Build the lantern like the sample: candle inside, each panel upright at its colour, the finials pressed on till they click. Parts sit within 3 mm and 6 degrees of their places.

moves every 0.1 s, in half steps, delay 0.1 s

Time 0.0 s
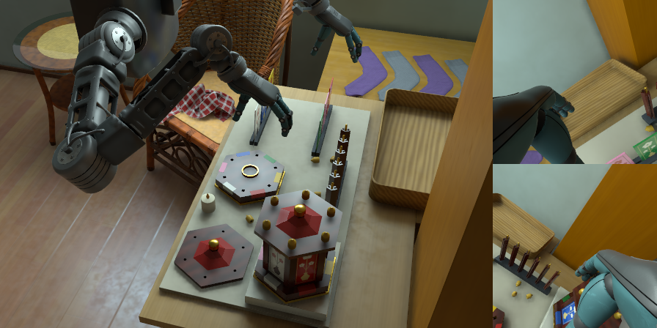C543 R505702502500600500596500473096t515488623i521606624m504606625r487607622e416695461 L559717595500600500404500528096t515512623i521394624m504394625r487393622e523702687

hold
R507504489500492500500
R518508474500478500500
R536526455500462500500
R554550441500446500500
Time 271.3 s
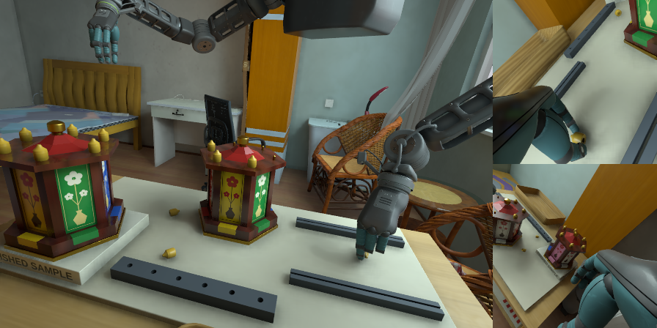C520 R397503457500600500511500401063t515508624i523586625m506586626r490540566e452474543 L567586361507599508562490578009t515471625i515438626m507455564r490458558e639468363

hold
hold
Lt500494499i500505499
Lt500498500i500502500
Lt500501500i500499500
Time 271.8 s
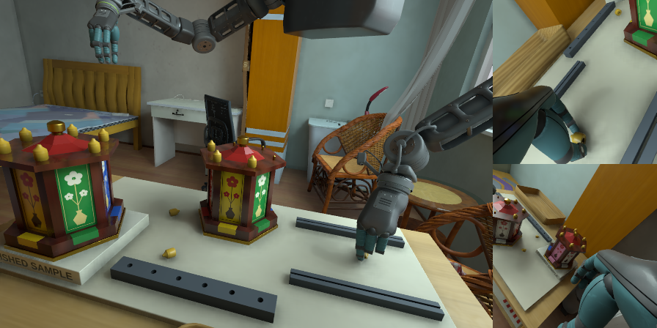C520 R397503457500600500511500401063t515508624i523586625m506586626r490540566e452474543 L567586361507599508562490578010t515471625i515438626m507455564r490458558e639468363

Lt500503500i500497500
L500500500t500505500i500495500
Lt500506499i500492499m500500502r500501504
Lt500503499i500492499m500503504r500501505
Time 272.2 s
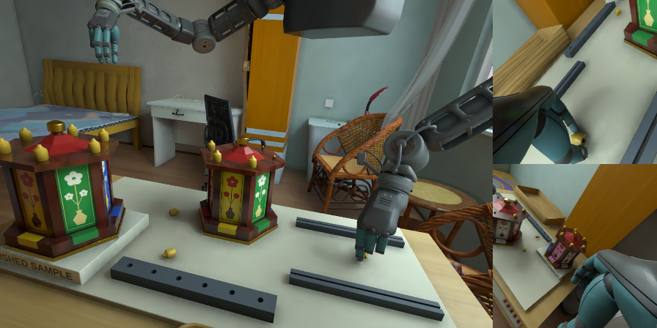C520 R397503457500600500511500401063t515508624i523586625m506586626r490540566e452474543 L567586361507599508562490578015t515475625i515434626m507455565r490458558e639468363

Lm499501507r500501506
Lt500499500i500500501m499500506r500501504
Lm500499505r500501503
Li500502500
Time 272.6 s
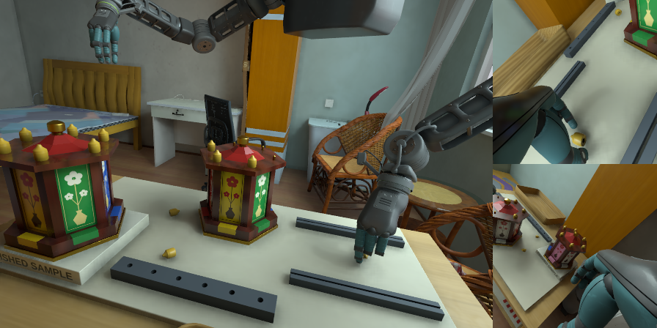C520 R397503457500600500511500401063t515508624i523586625m506586626r490540566e452474543 L567586361507599508562490578019t515477624i515428625m506457572r490460565e639468363

Li500502500m500500502r500500501
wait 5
L500502502i499501499
hold
hold
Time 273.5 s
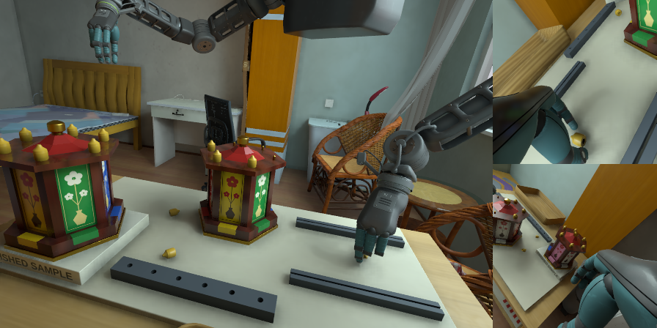C520 R397503457500600500511500401063t515508624i523586625m506586626r490540566e452474543 L567586361506599508562490578018t515477624i515430625m506457574r490460566e639468363

hold
L500478498t500497500i501501500
L500454498500496500500t500493499i501506499m500500498r500500499
L505448493500478500500t501488497i502511498m500500497r500500497
L513458494500456500500t499500500i500500501m500500501r500500501
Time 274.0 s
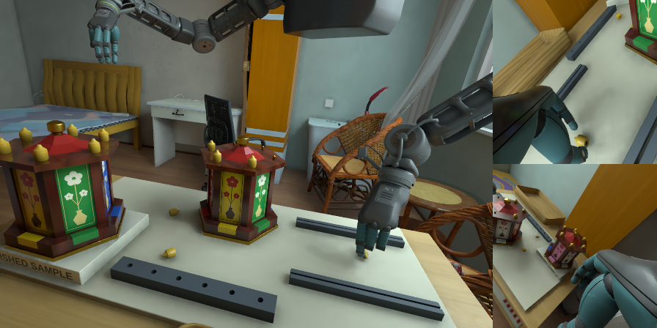C520 R397503457500600500511500401063t515508624i523586625m506586626r490540566e452474543 L567582361506599508561490579014t515474624i515432625m506457574r490460566e640464361

L521468493500440500500t500499500i500500501m500500501r500500501
L527476491500432500500t500506501i499495501m500500502r500500502
L528484489500428500500t500503501
L525492491500428500500
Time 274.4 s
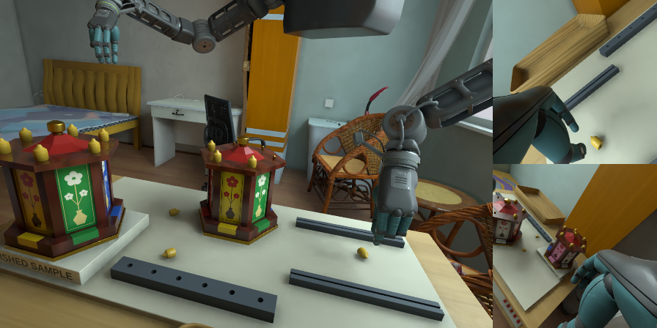C520 R397503457500600500511500401063t515508624i523586625m506586626r490540566e452474543 L571574359502599510524490596010t515471624i516435625m506457574r490460566e641461360

L519498492500428498500e500530516
L515500492500428498500
L507500491501428496500
L503504492503430492500
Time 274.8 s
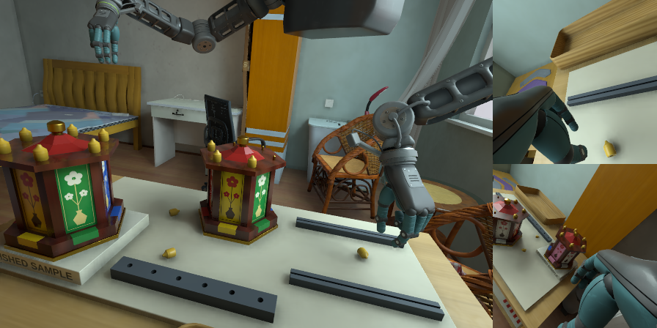C520 R397503457500600500511500401063t515508624i523586625m506586626r490540566e452474543 L575573357497599510470489595014t515473624i515433625m506457574r490460566e641467364

L495506493506432485500
L491506493513434479500
L485506494519436476500e447570521
L483508494523436477500e435566516
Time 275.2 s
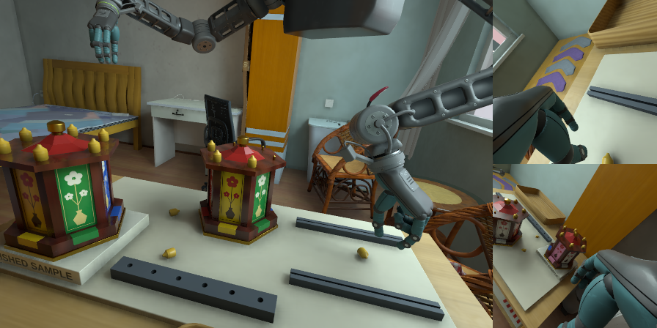C520 R397503457500600500511500401063t515508624i523586625m506586626r490540566e452474543 L575574356500599515426490566014t515473624i515433625m506457574r490460566e636481371

L479508493529438478500
L476510495533440480500
L476510495534442484500e429536501
L480510497536444488500e440516484
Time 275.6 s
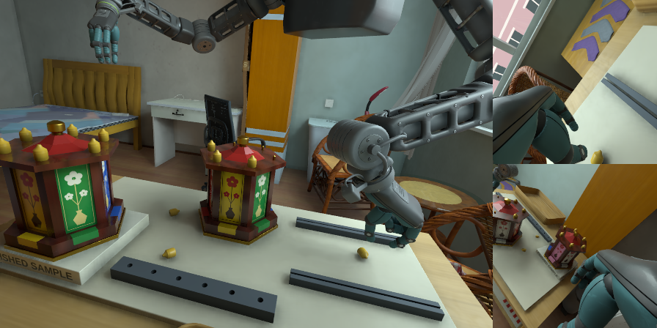C520 R397503457500600500511500401063t515508624i523586625m506586626r490540566e452474543 L571575356504593538403495523014t515473624i515433625m506457574r490460566e622494374

L486506496529454494500e458502479
L494504497521466497500e476498483
L498504500510482499500
hold
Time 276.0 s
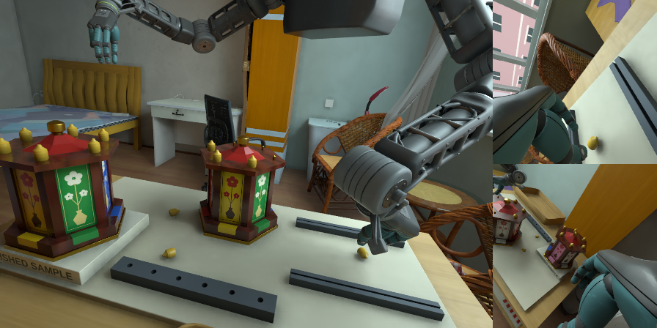C520 R397503457500600500511500401063t515508624i523586625m506586626r490540566e452474543 L567576356493582557401500488014t515473624i515433625m506457574r490460566e612496371

L500500500500500500500
hold
L502502498
L504512497500506500500e497492490
L507522495500510500500e492488483
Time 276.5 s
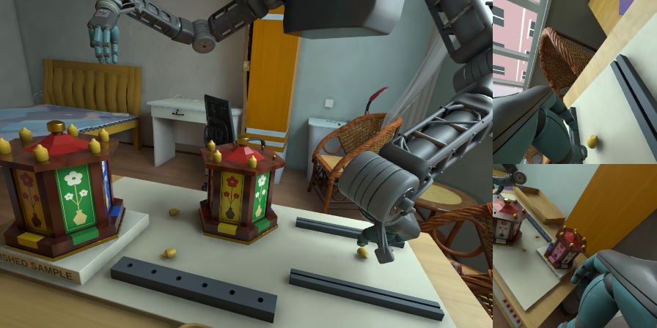C520 R397503457500600500511500401063t515508624i523586625m506586626r490540566e452474543 L567577356492581558401500486014t515473624i515433625m506457574r490460566e611496371

L504520499e493494489
L501516506e496502501
L499514510
L499516510
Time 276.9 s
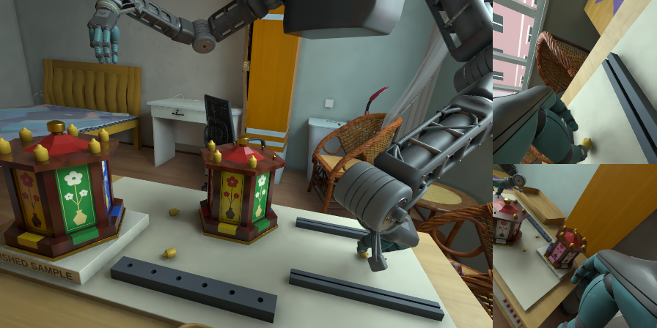C520 R397503457500600500511500401063t515508624i523586625m506586626r490540566e452474543 L568581356494581558400500490014t515473624i515433625m506457574r490460566e610495369

L498524516
L497530522
L498522516500502500500
L499508506
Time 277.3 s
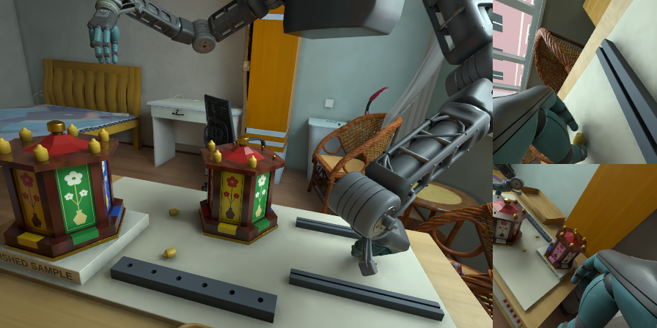C520 R397503457500600500511500401063t515508624i523586625m506586626r490540566e452474543 L567586360494581558400500490014t515473624i515433625m506457574r490460566e608497371

hold
hold
L500500500498496502500t500494500i500504500
L498500498498492502500
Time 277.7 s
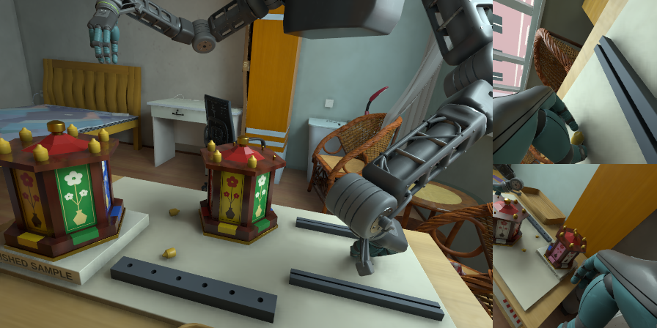C520 R397503457500600500511500401063t515508624i523586625m506586626r490540566e452474543 L567587360494581558400500491013t515473624i515433625m506457574r490460566e608498371

Lt500494500i500504500
L498502500t500495500i500504500
Lt500495500i500504500
L500500500t500498499i500502499
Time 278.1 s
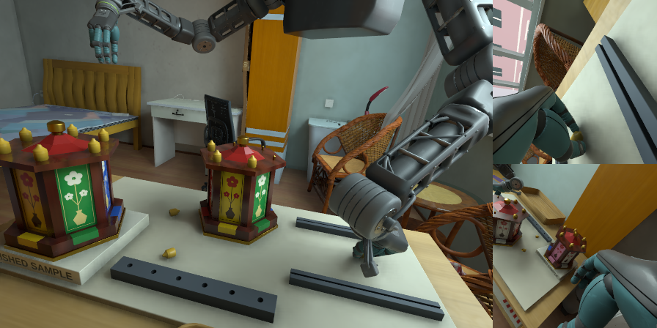C520 R397503457500600500511500401063t515508624i523586625m506586626r490540566e452474543 L567587360492582557401499487005t515467625i515437626m506457574r490460566e608498371

Lt501493497i501507497m500500498r500500498
L500498500t501491497i501510497m500500497r500500497
L501490496t501494498i501505499m500500497r500500497
L501478492m500500497r500500497
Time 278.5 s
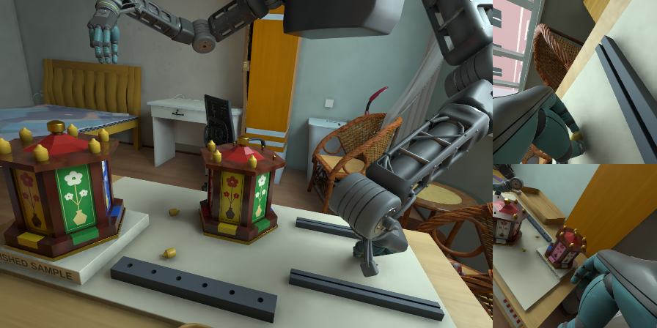C520 R397503457500600500511500401063t515508624i523586625m506586626r490540566e452474543 L567586360492582557401499487004t515466624i515438625m506457572r490460564e608497371

L509470491m500500497r500500497
L519470494m500500497r500500497
L539486507
L552500519m500500497r500499498
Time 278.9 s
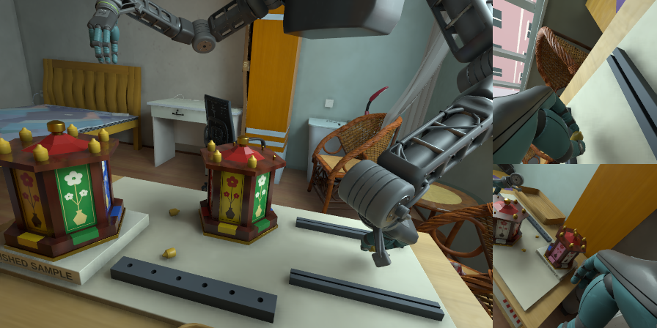C520 R397503457500600500511500401063t515508624i523586625m506586626r490540566e452474543 L570581358492582557401499488004t515466624i516438625m507456569r490460560e613495370

L540500521
L510484513e521486497
L480454497e510472471
L463422489e503452448
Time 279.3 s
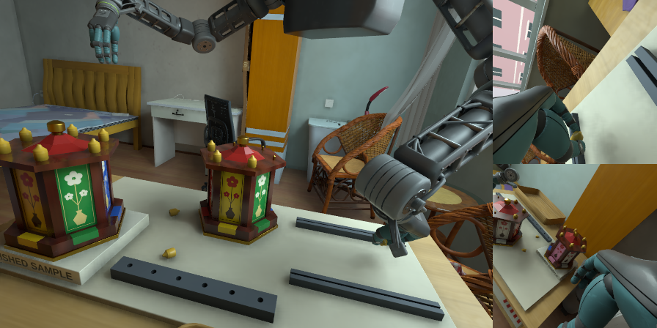C520 R397503457500600500511500401063t515508624i523586625m506586626r490540566e452474543 L575579362492582557401499487004t515466624i516438625m507456566r490459559e620492371

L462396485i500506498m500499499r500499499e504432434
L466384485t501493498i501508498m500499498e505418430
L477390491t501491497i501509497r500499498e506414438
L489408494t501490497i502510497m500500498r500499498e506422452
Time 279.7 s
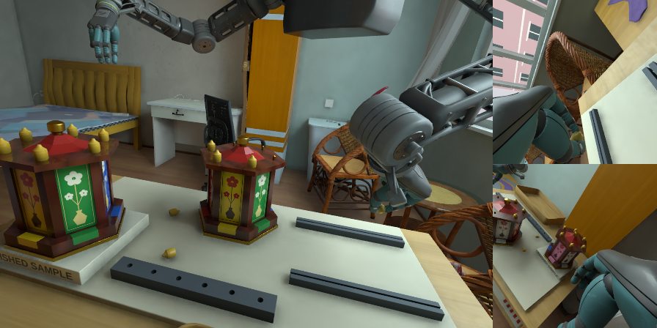C520 R397503457500600500511500401063t515508624i523586625m506586626r490540566e452474543 L568556359492582557401499488005t515466624i516438625m507455565r490458558e622479358

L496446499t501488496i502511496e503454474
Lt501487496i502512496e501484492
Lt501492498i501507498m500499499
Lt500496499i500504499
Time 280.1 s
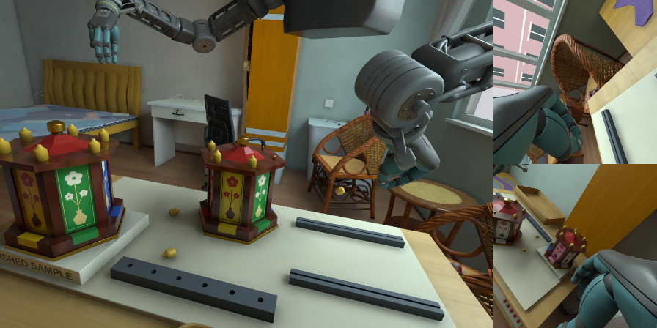C520 R397503457500600500511500401063t515508624i523586625m506586626r490540566e452474543 L567546359492582557401499488000t516458621i517446622m507456563r490457556e623468351

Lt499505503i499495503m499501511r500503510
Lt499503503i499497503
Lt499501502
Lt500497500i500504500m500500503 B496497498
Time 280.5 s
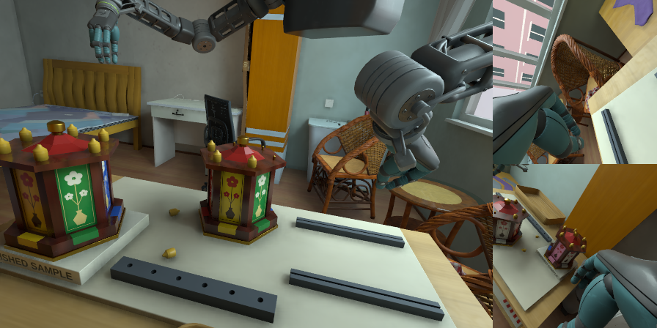C520 R397503457500600500511500401063t515508624i523586625m506586626r490540566e452474543 L567547359492582557401499488000t515461624i516442626m506457573r490460565e623468351

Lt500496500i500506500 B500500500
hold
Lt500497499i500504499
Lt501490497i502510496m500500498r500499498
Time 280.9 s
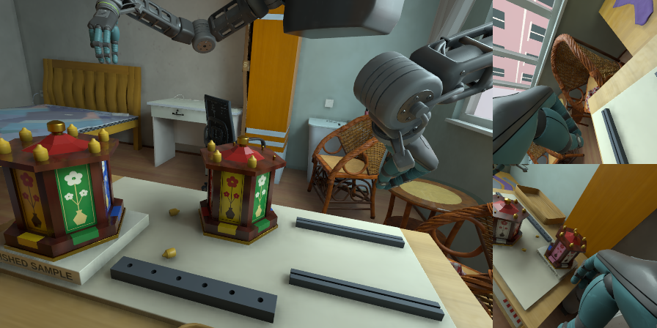C520 R397502456500600500511500401063t515508624i523586625m506586626r490540566e452474544 L567546358492582557401499488000t515459625i516446626m506457574r490460566e623468352

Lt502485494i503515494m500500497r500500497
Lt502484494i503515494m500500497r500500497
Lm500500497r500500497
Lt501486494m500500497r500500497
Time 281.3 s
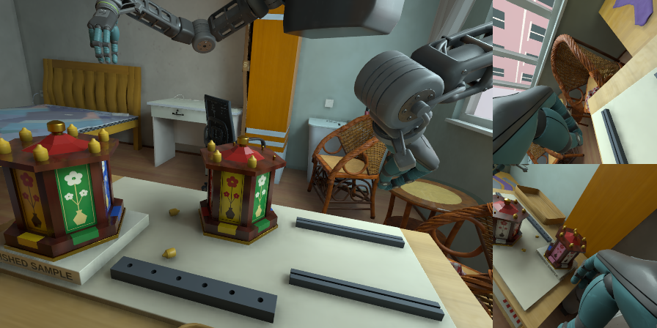C520 R397503457500600500511500401063t515508624i523586625m506586626r490540566e452474543 L567547359492582557401499488000t515457624i518447626m506457571r490460563e623468351

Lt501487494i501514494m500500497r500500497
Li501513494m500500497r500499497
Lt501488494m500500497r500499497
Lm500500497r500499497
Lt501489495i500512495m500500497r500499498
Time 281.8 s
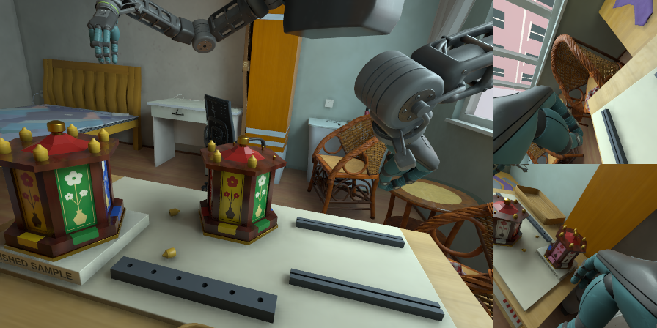C520 R397503457500600500511500401063t515508624i523586625m506586626r490540566e452474543 L567547359492582557401499488000t515456623i520448625m506457566r490459558e623468351

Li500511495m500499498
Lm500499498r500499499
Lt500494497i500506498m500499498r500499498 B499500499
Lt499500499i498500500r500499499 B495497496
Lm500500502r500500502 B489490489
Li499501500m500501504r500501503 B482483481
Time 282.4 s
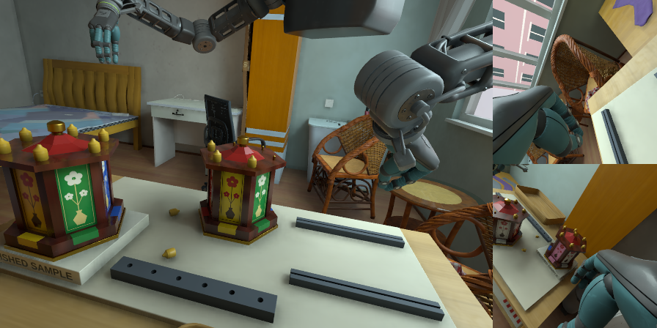C520 R398503458500600500511500401063t515508624i523586625m506586626r490540566e452474545 L567546359492582557401499488000t515457623i519447626m506455562r490457555e622468352

Lr500501504 B474478474
Lt500496498i501504498m500500503r500501503 B468472468
Lt501490496i502510496m500500501r500500501 B463465462
Lt501492497i501507497m500499498r500499497 B459460457
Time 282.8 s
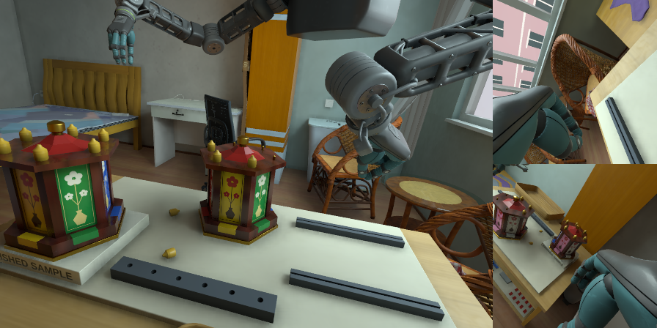C520 R400503484500600500503500400063t515508624i523586625m506586626r490540566e461474566 L562546373497582558400499496000t514458622i518447626m506456566r490458559e616468361

Lt500499500i499500500r500499497 B457455453
Lt500507501i498497501m500501508r500502507 B457450451
Lt500506501 B457448449
Lt500505501 B459446449
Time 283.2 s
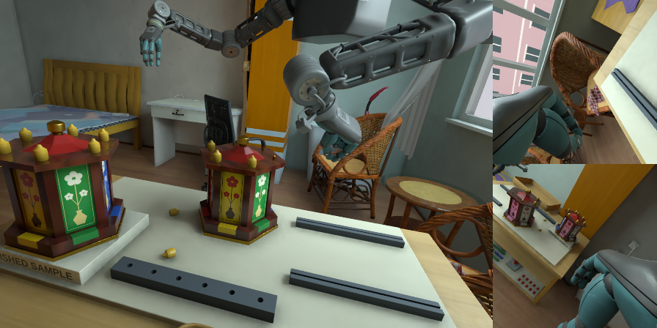C520 R407503533500600500489500401063t515508624i523586625m506586626r490540566e479474606 L552547400505582558400499509000t514459622i518446626m506456567r490458559e605468381

Lt500503501i499501501 B462445450
Lt500501501i499502500r500500501 B465446452
B470449455
Lt501499499i500504498 B475453459
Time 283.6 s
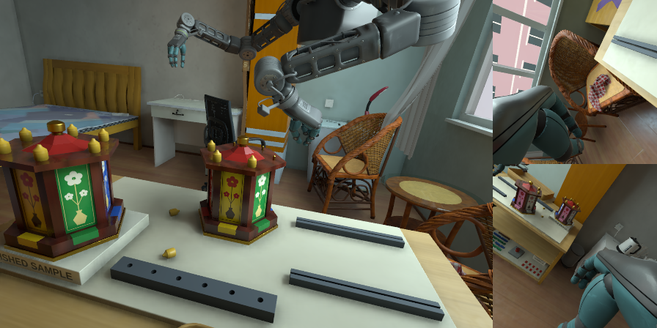C520 R419502586500600500474500403063t515508624i523586625m506586626r490540566e501474647 L542547434513582556403499525000t514464624i517446626m506457574r490460566e591468406

Lt501493497i501510496m500500498r500500498 B479458464
Lt502488495i502514494m500500497r500500497 B483465470
Lm500500497r500500497 B488473477
Lt501498500i501502500m500500497r500500497 B493481484
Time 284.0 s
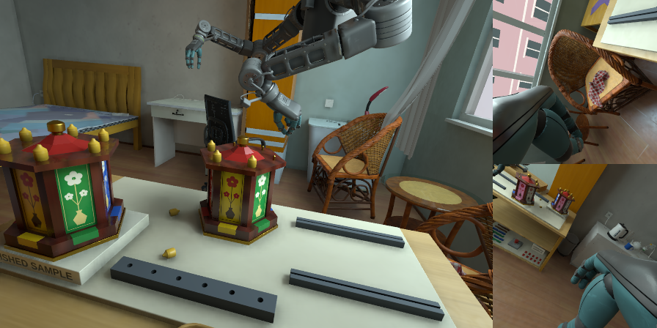C520 R430503624500600500464500407063t515508624i523586625m506586626r490540566e519474675 L535547459520582554406499535000t514461622i517451624m506457572r490460564e581468426

Lt500501500i500499500m500500497r500500497 B496490492
Lt501500500m500500497r500500497
Lr500499498
Lt501497499i501503499m500499499r500499500
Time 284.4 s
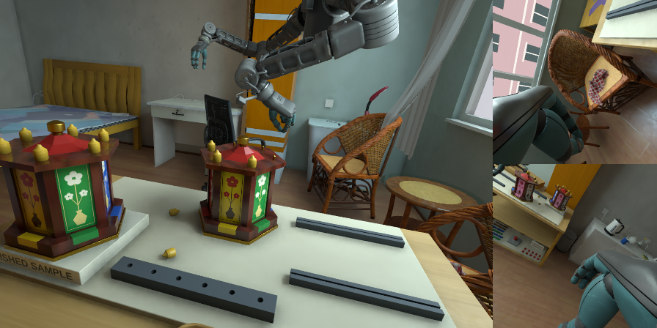C520 R434503635500600500461500408063t515508624i523586625m506586626r490540566e523474683 L534547466521582554408499538000t514463623i517450625m506457569r490460561e578468432

Lt501492498i501509497m500499499r500499500
Lt502489497i502512496m500499498r500499498
Lt500497499i500503499m500500497
Lt501500500i499500500m500500497r500499498
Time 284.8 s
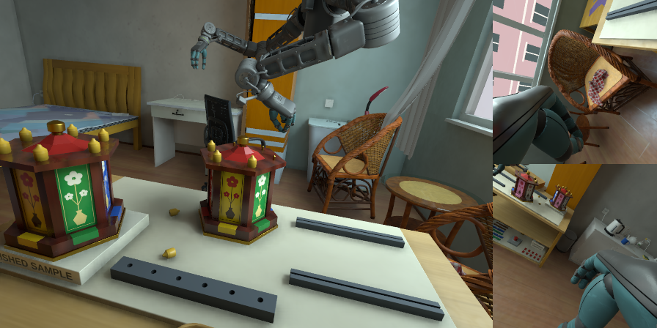C520 R433503634500600500461500408063t515508624i523586625m506586626r490540566e523474683 L533547465521582554407499538000t515461623i518451625m506456567r490458559e578468431

Lt500501501i498496501m500501508r500502508
Lt500501501
Lt500500501i500498501m500500508
L501508504500506500500t500512500i498484500
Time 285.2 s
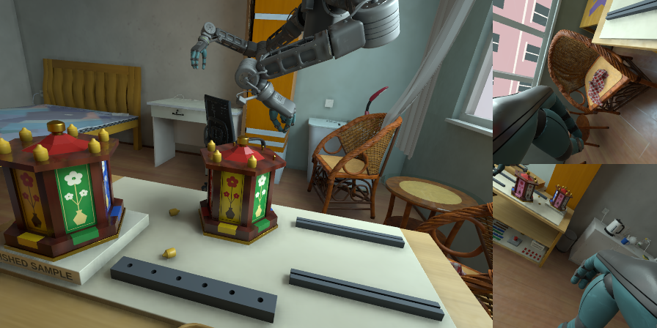C520 R433503634500600500461500408063t515508624i523586625m506586626r490540566e523474683 L533547465521582554407499538000t514463624i517448626m506457572r490460564e578468432

L502520512498518502500
L507536523493534505500
L510550534493548507500
L513558540493556507500t501501501
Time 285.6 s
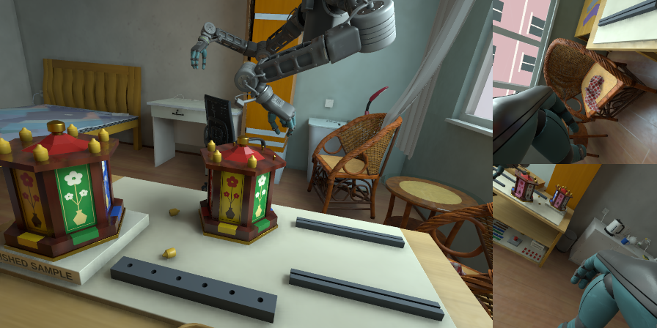C520 R433503634500600500461500408063t515508624i523586625m506586626r490540566e523474683 L534551468527583549414498550013t514473624i515434626m506456574r490460566e577471433

L512562544493558509500
L514562544493560511500
L516562544494560511500
L516562546496560512500
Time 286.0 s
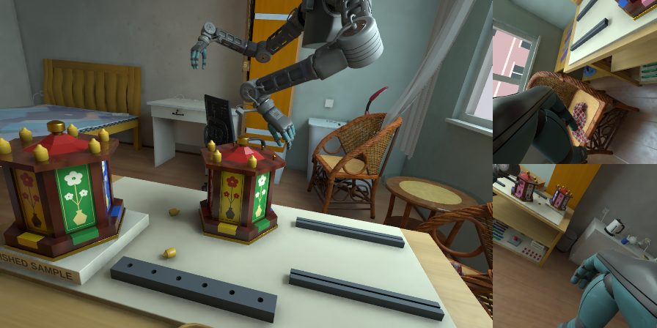C520 R433503634500600500461500408063t515508624i523586625m506586626r490540566e523474683 L538564476538587530443497582015t515475625i515432626m506456574r490460566e573481440

L516564544498560514500
L516564544498560514500
L519564543498560512500t500499500e490528527
L519564543500560512500e490524527
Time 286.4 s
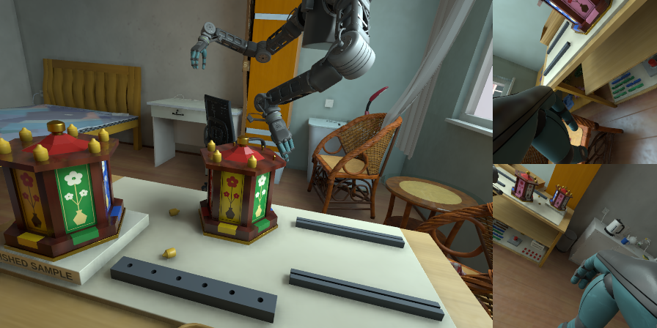C520 R433503634500600500461500408063t515508624i523586625m506586626r490540566e523474683 L541578485539591510485496599015t515474625i515432626m506456574r490460566e572488447

L517564542502560512500
L519564543504560513500
L519566541506560513500
L519566539509560511500
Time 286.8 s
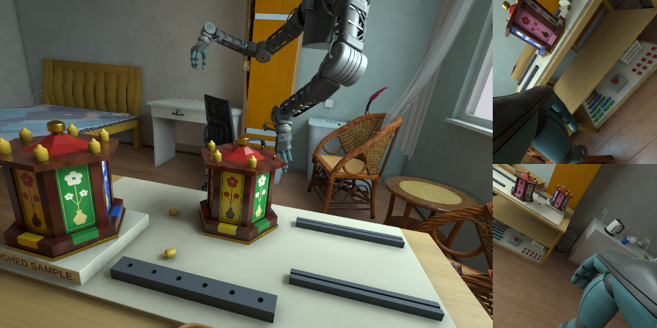C520 R433503634500600500461500408063t515508624i523586625m506586626r490540566e523473683 L545593494532595494531495595014t515474625i515432626m506456574r490460566e570494453

L519566539509560509500e497520526
L519568539509560509500e494520528
L517570537509560509500e496520528
L518572533511560507500e498520530
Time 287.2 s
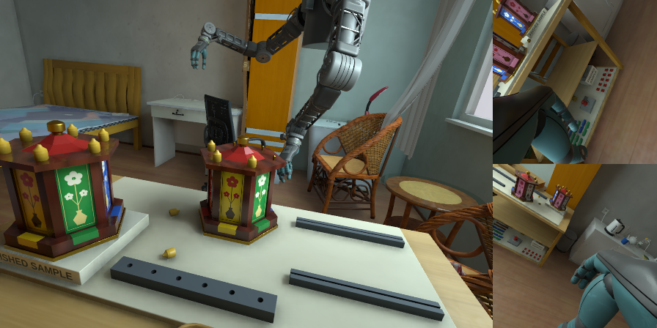C520 R433503634500600500461500408063t515508624i523586625m506586626r490540566e523474683 L549608502521597488570494571014t515474625i515432626m506456574r490460566e570499459

L516574530511560506500e498518532
L515578528512560504500e497520538
L513580526512558502500e496522544
L510572517510548501500e496522544
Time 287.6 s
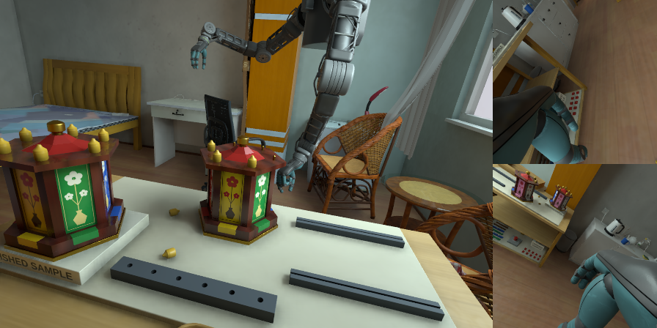C520 R433503634500600500461500408063t515508624i523586625m506586626r490540566e523473683 L552624509511599488595494532014t515474625i515432626m506456574r490460566e570503467

L507558509508536501500
L504538502504522499500
L502516500502510498500
hold
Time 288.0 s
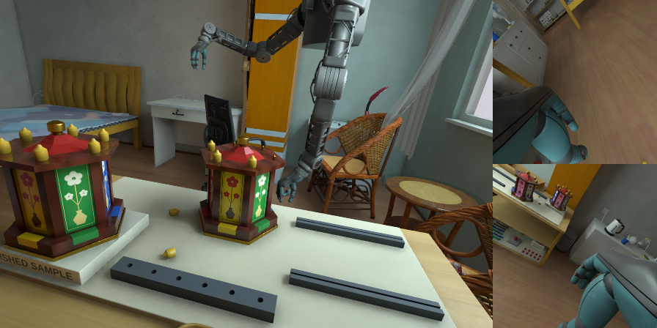C520 R433503634500600500461500408063t515508624i523586625m506586626r490540566e523474683 L553637512507599490600493503014t515474625i515432626m506456574r490460566e570507475

hold
hold
hold
L498500498
L496500498
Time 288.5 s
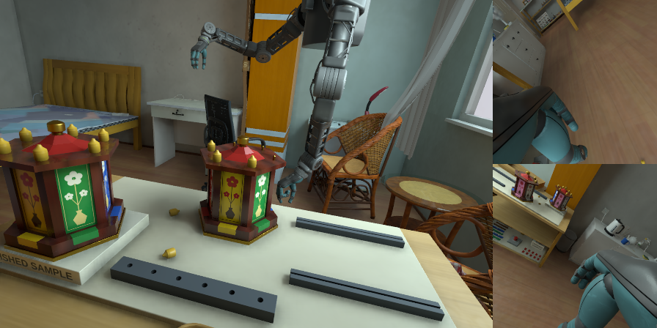C520 R433503634500600500461500408063t515508624i523586625m506586626r490540566e523474683 L553638512507599491600493502014t515474625i515432626m506456574r490460566e569507475

hold
hold
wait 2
R500504500 L500504500
R500510500e500508500 L500510500e500510502
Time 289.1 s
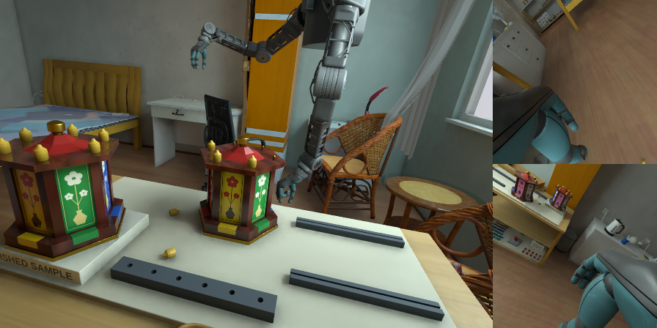C520 R433503634500600500461500408063t515508624i523586625m506586626r490540566e523474683 L552638511507599491600493502014t515474625i515432626m506456574r490460566e569507475

R500516500e500518500 L502516502e500518500
R500522500e500524500 L502522500e498524498
R500528500e500528500 L500528500e500528498
R500534500e500534500 L498534500e500536498
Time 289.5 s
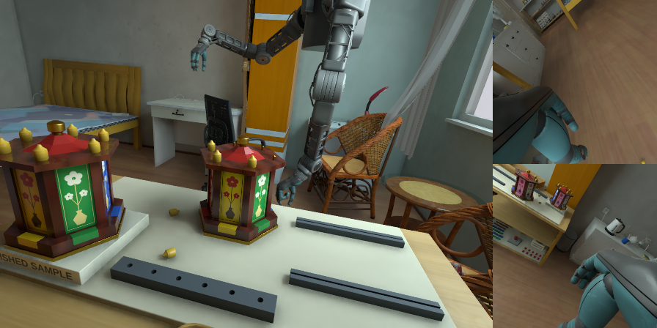C520 R433506634500600500461500408063t515508624i523586625m506586626r490540566e523477683 L553641512507599491600493502014t515474625i515432626m506456574r490460566e569511476

R500540500e500540500 L500540500e500540500
R500546500e500544500 L500546500e501544504
R500550500e502546498 L500550500e503546510
R500548500e502544498 L502548500e503544508
